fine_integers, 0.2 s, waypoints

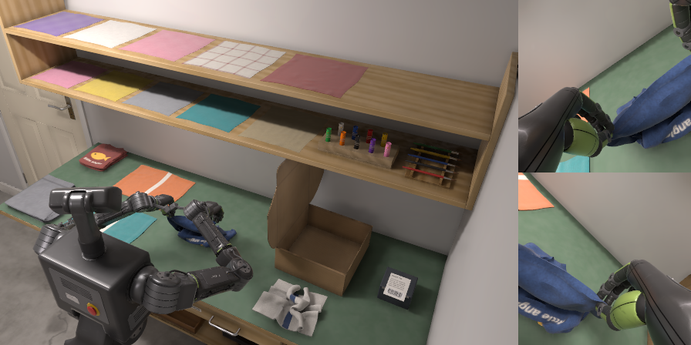R 573 -22 153, 20 -1 -98, 97 17 19, 0, tips 16 43 122, 21 58 125, 4 56 125, -13 53 122, -27 54 109. L 537 159 141, 21 -2 -98, -97 -9 -21, 0, tips 15 -45 122, 21 -52 125, 4 -55 125, -12 -49 122, -28 -50 109. Base. Camera -558 -841 1384, 72 38 -58, 47 -89 0
57262,-2187,15278,19213,22720,1755,0,1609,4282,12232,2137,5764,12480,410,5622,12484,-1289,5255,12188,-2749,5446,10894,53678,15928,14125,-22125,20284,-2599,0,1513,-4468,12193,2119,-5201,12471,376,-5478,12501,-1234,-4896,12166,-2750,-5028,10922,0,0,0

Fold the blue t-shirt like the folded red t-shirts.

57305,-2218,15281,19216,22719,1770,20,1679,5288,11826,2036,5031,12242,470,5287,12357,-1288,5310,12185,-2741,5508,10894,53711,15860,14137,-22117,20284,-2600,0,1634,-5266,11833,2035,-4483,12168,422,-4996,12279,-1234,-4952,12163,-2706,-5096,10920,-5247,443,21
